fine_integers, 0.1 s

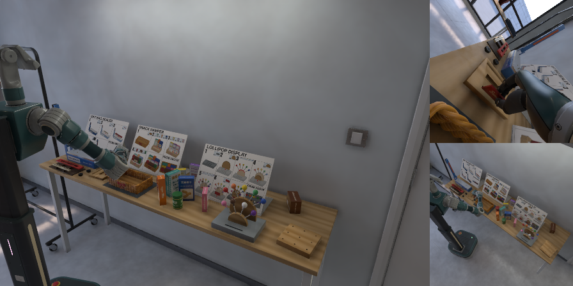R 555 -76 41, 35 14 -93, 17 96 20, 1, tips 15 37 124, 24 54 126, 6 53 125, -10 40 60, -21 40 54. Base. Camera -961 -1074 884, 91 19 -36, 20 -98 1
55459,-7625,4127,2851,27759,2470,103,1510,3741,12378,2396,5374,12568,641,5314,12480,-964,4011,6006,-2093,3970,5445,0,0,0

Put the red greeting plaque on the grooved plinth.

55428,-7650,4098,2840,27764,2464,22,1636,5279,11788,2180,4486,12233,537,4712,12130,-962,4107,5656,-2107,4068,5208,-3,-11,-2
